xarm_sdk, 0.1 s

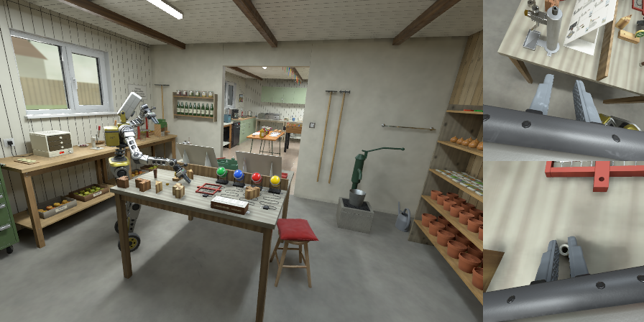R 425 -707 23, 54 -34 -77, -53 -85 0, 15. L 369 107 427, 45 -50 -74, -74 -67 0, 30. Base. Camera -200 -2399 718, 54 80 -27, 83 -55 5
right.set_servo_cartesian([425.2, -706.6, 22.7, 180.0, -39.9, -32.1])
right.set_gripper_position(114)
left.set_servo_cartesian([369.0, 106.6, 427.3, 179.9, -42.0, -47.9])
left.set_gripper_position(231)
base.move(0.0, 0.0, 0.0)

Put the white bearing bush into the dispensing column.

right.set_servo_cartesian([425.2, -706.6, 30.2, 180.0, -39.9, -32.1])
right.set_gripper_position(0)
left.set_servo_cartesian([368.9, 106.6, 427.3, 179.9, -42.0, -47.9])
